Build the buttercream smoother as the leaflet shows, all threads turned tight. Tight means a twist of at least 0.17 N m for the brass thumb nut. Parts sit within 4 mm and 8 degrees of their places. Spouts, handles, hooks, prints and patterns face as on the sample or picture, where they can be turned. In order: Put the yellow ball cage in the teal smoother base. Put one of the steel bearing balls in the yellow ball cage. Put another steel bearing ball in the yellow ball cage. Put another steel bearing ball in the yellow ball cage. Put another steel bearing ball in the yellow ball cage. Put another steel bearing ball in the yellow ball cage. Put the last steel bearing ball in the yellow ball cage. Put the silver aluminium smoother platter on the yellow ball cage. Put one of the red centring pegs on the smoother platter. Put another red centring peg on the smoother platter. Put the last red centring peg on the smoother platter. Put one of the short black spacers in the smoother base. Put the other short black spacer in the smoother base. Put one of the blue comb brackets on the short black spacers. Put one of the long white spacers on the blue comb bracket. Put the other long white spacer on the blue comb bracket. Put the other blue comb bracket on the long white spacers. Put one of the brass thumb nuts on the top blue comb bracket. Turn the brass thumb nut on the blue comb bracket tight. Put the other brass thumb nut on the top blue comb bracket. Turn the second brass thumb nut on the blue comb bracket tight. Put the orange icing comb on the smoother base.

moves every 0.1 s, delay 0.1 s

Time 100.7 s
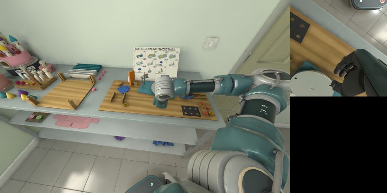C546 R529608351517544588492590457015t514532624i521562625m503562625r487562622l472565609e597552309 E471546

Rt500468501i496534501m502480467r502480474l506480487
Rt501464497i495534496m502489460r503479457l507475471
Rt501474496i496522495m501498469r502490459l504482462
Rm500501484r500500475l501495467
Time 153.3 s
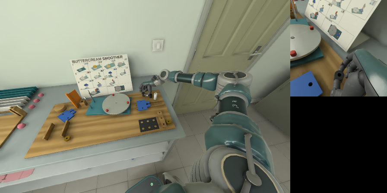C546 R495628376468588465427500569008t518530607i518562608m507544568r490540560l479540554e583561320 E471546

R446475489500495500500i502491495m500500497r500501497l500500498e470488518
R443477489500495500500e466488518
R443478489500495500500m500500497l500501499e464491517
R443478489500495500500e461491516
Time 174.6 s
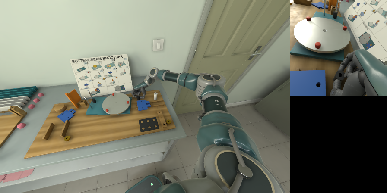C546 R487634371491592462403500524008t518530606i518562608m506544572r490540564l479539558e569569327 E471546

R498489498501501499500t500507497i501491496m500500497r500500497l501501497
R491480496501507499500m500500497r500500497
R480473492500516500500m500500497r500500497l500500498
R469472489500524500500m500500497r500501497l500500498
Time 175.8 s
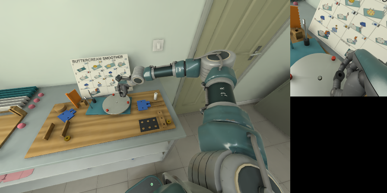C546 R459615363470593479445501583008t518531606i518562608m506545563r490542557l478542551e565546329 E471546

R462483487500529500500e460498511
R458481485501532500500e447494511
R456481484501533501500e439490508
R456482484500533501500e433490504
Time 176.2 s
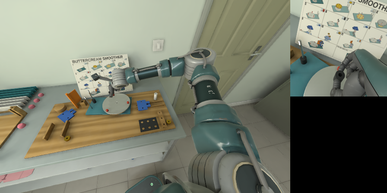C546 R442608358464593496487500599008t518531606i518562608m506545562r490543556l478542551e544545334 E471546

R457481485500533500500e427490498
R457481485500533500500e423490491
R456482484500533500500
R457485485500532500500
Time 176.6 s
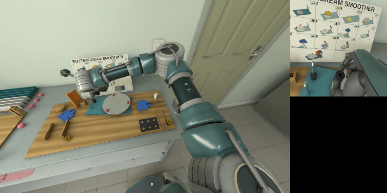C546 R427601353464593510527500596008t518531606i518562608m506545562r490543556l478542551e522542333 E471546

R460490486500530500500
R470498488501523500500
R482506492501514500500
R493508496500506500500
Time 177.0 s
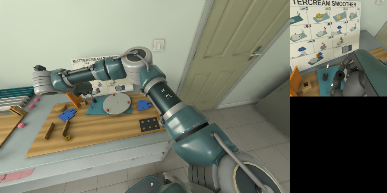C546 R413598349470593523560499580008t518531606i518562608m506545562r490543556l478542551e496542324 E471546

R498505499500502500500
hold
hold
hold
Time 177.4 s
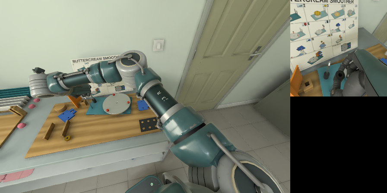C546 R412600349471593524562499578008t518531606i518562608m506545562r490543556l478542551e491545322 E471546

hold
R500502499501500499500
R500504500502500498500
R500506500
R500505499
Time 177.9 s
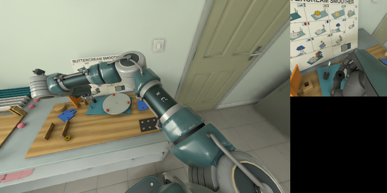C546 R412601349473593526562497578008t518531606i518562608m506545562r490543556l478542551e491545321 E471546

R500505499
R500505499e498502499
R500506499e499501499
R500505499
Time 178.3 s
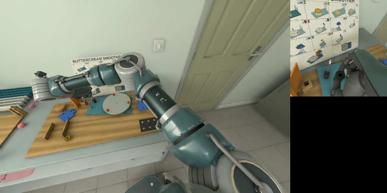C546 R412604349473593526562497578008t518531606i518562608m506545562r490543556l478542551e490546321 E471546

R501506499t498506497i502490495
R501506499
R501506499
R500506499
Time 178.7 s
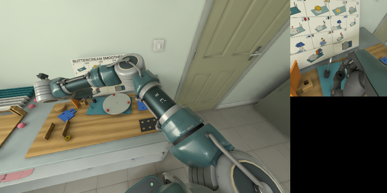C546 R412606349473593526562497578008t517531607i518562608m506545562r490543556l478542551e490547321 E471546

R500499499
hold
hold
hold
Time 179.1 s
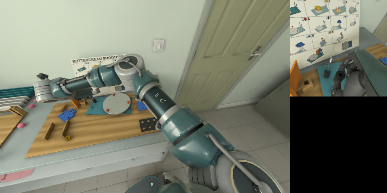C546 R412606349473593526562497578008t517531607i518562608m506545562r490543556l478542551e490547321 E471546

hold
hold
hold
hold
R500500498
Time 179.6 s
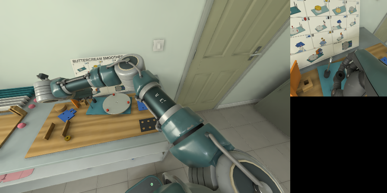C546 R412606349473593526562497578008t517531607i518562608m506545562r490543556l478542551e490547321 E471546

R500501498
hold
R500501498
R499501498
R499501498
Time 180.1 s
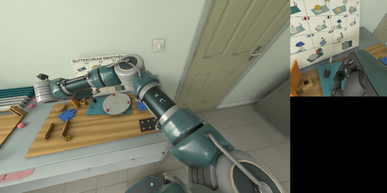C546 R412607349473593526562497578008t517531607i518562608m506545562r490543556l478542551e490547321 E471546

R499501498
hold
R500501499
hold
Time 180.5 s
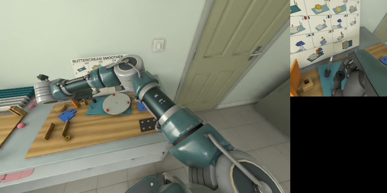C546 R411607349473593526562497578008t516531607i518562608m506545562r490543556l478542551e490548321 E471546

R501500499
hold
hold
hold
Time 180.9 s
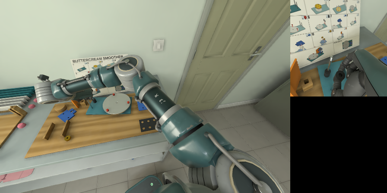C546 R411607349473593526562497578008t516531607i518562608m506545562r490543556l478542551e490548321 E471546

R500500499t501506497
R500502499
R500503498
R500503498
R500502499
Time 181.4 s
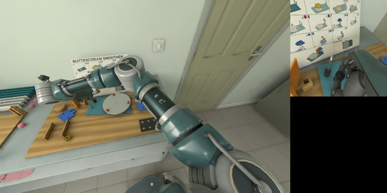C546 R411608349473593526562497578008t517531607i518562608m506545562r490543556l478542551e490548321 E471546

hold
hold
hold
R501505498
R501512498
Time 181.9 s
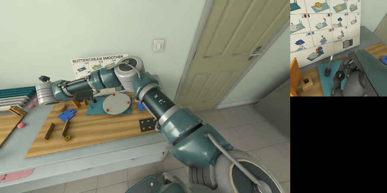C546 R411609349473593526562497578008t517530607i518562608m506545562r490543556l478542551e490549321 E471546

R500520499
R500524499e497523500
R500525499
R501526499e500528500
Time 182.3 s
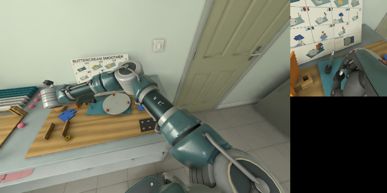C546 R411617349473593526562497578008t518530607i518562608m506545562r490543556l478542551e489557321 E471546

R500526499501500500500e499529498
R501526499e501531498
R500521499e500524497
R501517498e499520497
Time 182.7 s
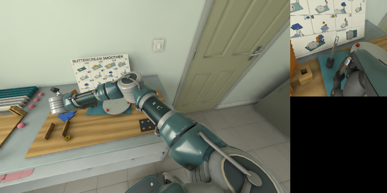C546 R411626349473593526562496578008t518530607i518562608m506545562r490543556l478542551e489565321 E471546

R500508498
hold
R500500499
hold
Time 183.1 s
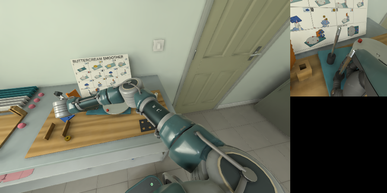C546 R412631349473593526562496578008t518530607i518562608m506545562r490543556l478542551e490570320 E471546

hold
Rt500503499i501495498
Rt499500500i500499500
Rt500499500i500501500
Rt500498500i500502500
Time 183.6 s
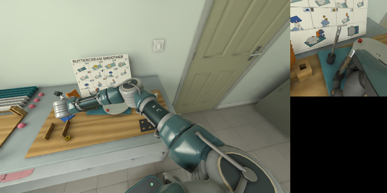C546 R411631349473593526562496578010t518530607i518563608m506545562r490543556l478542551e489570320 E471546

Rt500497500i500502499
Rt500497501i500503500
R500499499t499492501i499509500m500499504r500498503l501498502
Rt498489501i498513500m500499506r500499503l501497503
Rt497486507i497516506m500500506r500498506l500499504
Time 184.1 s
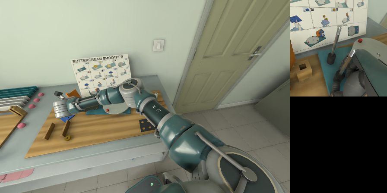C546 R412631349473593526562496578019t517523608i517570608m506544565r490542557l479540552e489570320 E471546

Rt498486513i498516515m500500506l500499504
Rt499483514i499513515m500500506
Rt500481509i500516509r500500502
Rt499482503i500508503m500500502r500500502l501500502
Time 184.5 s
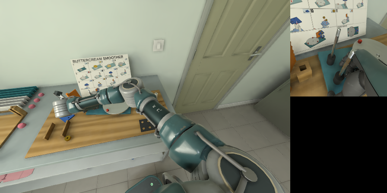C546 R411630349472593526562497578048t516504623i515592624m506544573r490541562l478539557e489570321 E471546

Rt502492501i500506500r500500502
Rt500499500i500503499r500500502
Rl500500501
Ri501504499r500499501l500500501
Ri501504499
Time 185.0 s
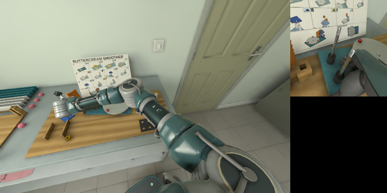C546 R411631349473593526562496578064t515492624i515599626m506544574r490541565l479539559e489570320 E471546

Ri501504499
hold
R501495499
R501488499
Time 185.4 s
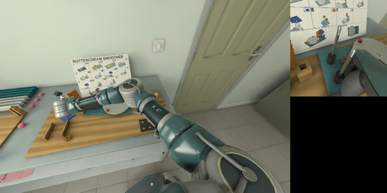C546 R411631349473593526562496578066t515493624i516602625m506544574r490540566l479539559e489570320 E471546

R508479499500498500500i499499500
R519472500500494500500i499498500
R534473502500490500500e543480525
R546478504499487500500e556481527
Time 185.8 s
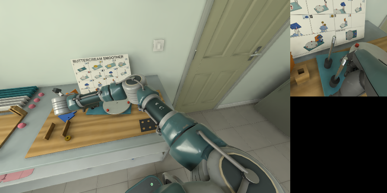C546 R415624349472593525560496580065t515493624i515601625m506544574r490540566l479539559e495566324 E471546

R554487504499485500500e567485525
R558492504499484500500e573489520
R559496503499483500500e575492513
R559497503500483500500e578491507
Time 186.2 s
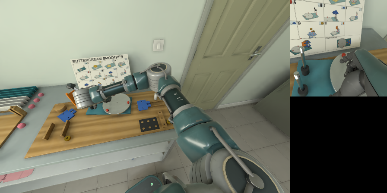C546 R435617351467593518543497590065t515493624i515601625m506544574r490540566l479539559e520559334 E471546

R560497504500483499500
R560498503499483499500
R560497504499482500500
R560498504499482500500
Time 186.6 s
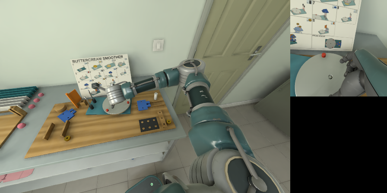C546 R458617353465593510520498598065t515493624i515601625m506544574r490540566l479539559e551556334 E471546

R560499504500483500500
R560502504500483500500
R556509504500484500500
R550519504500486500500e549502461
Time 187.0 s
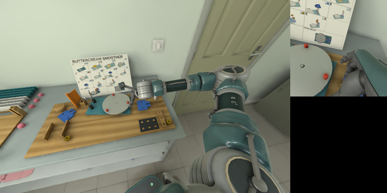C546 R482617354463593500496499600065t515493624i515601625m506544574r490540566l479539559e582557321 E471546

R536524503500490500500e531501473
R519522502500494500500
R506515499
R500507499
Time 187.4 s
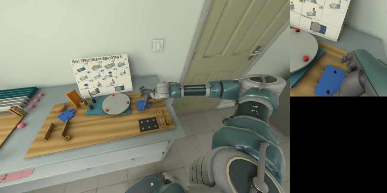C546 R497625356463593494481499598065t515493624i515601625m506544574r490540566l479539559e596558310 E471546

hold
hold
hold
R499503498
R499508498
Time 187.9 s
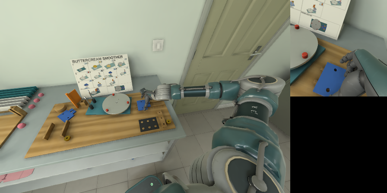C546 R498627356464593493480499598065t515493624i515601625m506544574r490540566l479539559e596558310 E471546

R499511499
R499510499
R500506498
R500502498
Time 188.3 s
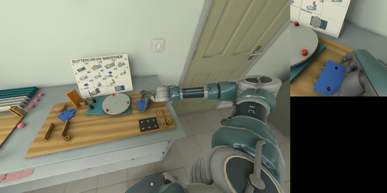C546 R497630356464593493480499598065t515493624i515601625m506544574r490540566l479539559e595559310 E471546

hold
hold
Rt500503500i500495501
Rt500505500i500493501
Rt500505500i500494500
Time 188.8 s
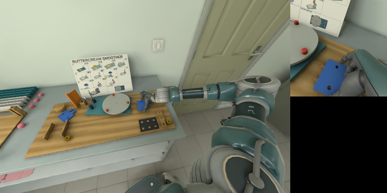C546 R497631356464593493480499598063t515494624i515600625m506544574r490540566l479539559e595559310 E471546

Rt500504500i500496500
Rt500501500i501500500
Rt500509501i500492501m500500499r500500499l500501499
Rt500517501i500483501m500500497r500500497l501501498
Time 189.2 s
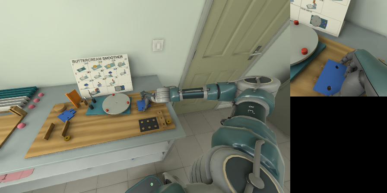C546 R497631356464593493480499598057t515498624i515595625m506544574r490540566l479539559e595559310 E471546

Rt501523501i501477501l501500497
R500498499m500500497r500500497l501500497
R499492499t501523500i501477500m500500497r500500497
R498484499m500500497r500500497l500500498
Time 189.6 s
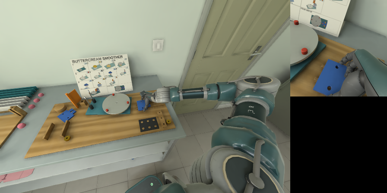C546 R497631356464593493480499598054t515500625i515593626m506544571r490540563l479539556e595559310 E471546

R491473499m500500497r500500497l500500498
R482465498500501500500
R468464498500502500500i502477500m500500497r500501497l500501498
R459468499500503500500e471488525
